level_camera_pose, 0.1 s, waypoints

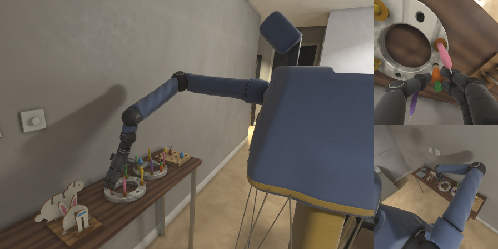R -358 576 930, -33 94 -5, -9 -8 -99, 17, tips 0 -20 177, 15 19 178, -15 20 178. Base. Camera 659, 1 26 96, 100 -3 0
R410644482467594495491492401017t500500500i500500500m500500500 B500500500

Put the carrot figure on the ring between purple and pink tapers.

R411645482467594495491492401003t500504498i500497499m500497499 B500501500
